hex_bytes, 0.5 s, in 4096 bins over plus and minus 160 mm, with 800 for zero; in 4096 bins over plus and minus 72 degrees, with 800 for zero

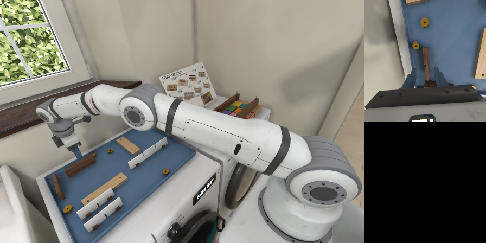R -487 461 523, -15 98 15, 72 21 -66, 44. Base. Camera 1424, -4 54 84, 100 7 0

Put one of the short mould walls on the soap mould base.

7A181C92180C7FB8039A6800800800
